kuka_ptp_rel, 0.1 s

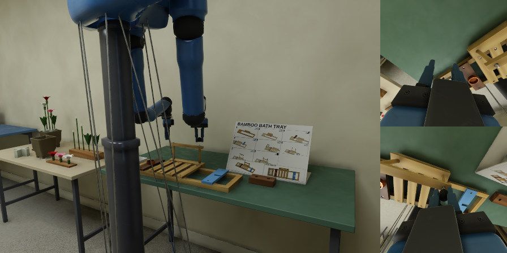R joints -44 13 91 0 -105 -5, 395 86 981, -1 0 -100, 75 -67 -1, 21. L joints 29 -2 106 0 -103 -60, 380 380 956, 0 0 -100, -52 -86 0, 44. Torso joints 841. Base. Camera -580 -995 1306, 63 76 -17, 76 -65 -2

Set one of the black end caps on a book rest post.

R: PTP_REL {A1 -0.12, A2 -0.12, A3 -0.77, A4 0.00, A5 0.89, A6 0.12}
R: GRIP(0.3)
